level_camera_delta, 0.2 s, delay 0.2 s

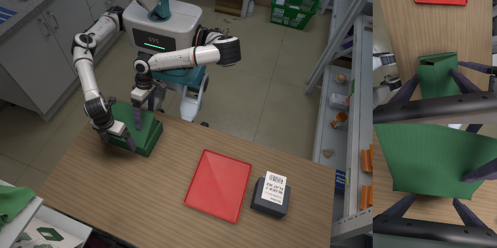R -289 930 506, 8 100 2, 92 -7 -38, 120. L -188 886 604, -10 95 -28, -35 -30 -89, 102. Base. Camera 1004, -1 84 54, 100 1 0

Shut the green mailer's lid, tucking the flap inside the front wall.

R503502505503497499500 L493508481499499501481 B500500500
